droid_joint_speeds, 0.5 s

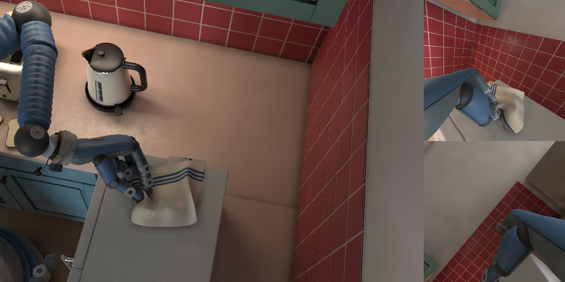R joints 154 35 34 138 -1 58 39, 654 -70 1369, 54 84 -4, 83 -53 16, 154, tips 26 -17 196, 37 167 199, 7 168 200, -22 168 194. L joints 97 56 97 130 42 89 -41, 713 245 1178, 61 -41 -67, -60 -80 -6, 0, tips 28 -60 197, 32 -86 199, 11 -72 101, -18 -69 90. Torso joints 249. Camera 856 -199 2471, 1 44 -90, 98 17 10

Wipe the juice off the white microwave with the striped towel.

[0.00, 0.00, 0.00, 0.00, 0.00, 0.00, 0.00, 0.00, 0.000, 0.000, 0.000, 0.000, 0.000, 0.000, 0.000, 0.000, 0.000, 0.000, 0.000, 0.000, 0.19, 0.04, 0.13, -0.29, 0.23, 0.02, -0.26, 1.00, 0.000, 0.000, 0.000, 0.000, 0.000, 0.000, 0.000, 0.000, 0.000, 0.000, 0.000, 0.000, 0.001]
